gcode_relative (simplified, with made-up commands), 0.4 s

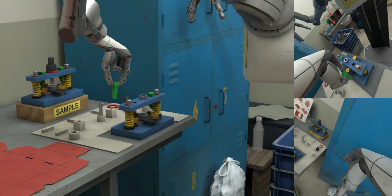R 288 -456 312, -11 12 -99, 94 -31 -14, 104, tips 9 -10 133, 25 112 135, 7 113 135, -11 113 131. L 506 -49 153, 11 -5 -99, 72 69 5, 5, tips 16 -35 133, 17 -64 135, 7 -48 68, -11 -47 60. Camera 89 1317 466, 22 -94 -25, -97 -23 -1

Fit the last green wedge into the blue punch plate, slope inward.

T1 G91 G1 X-0.1 Y-0.1 Z0.0
T2 G91 G1 X-40.8 Y-3.5 Z11.4 A5.2 B-1.7 C-40.8 S0.0
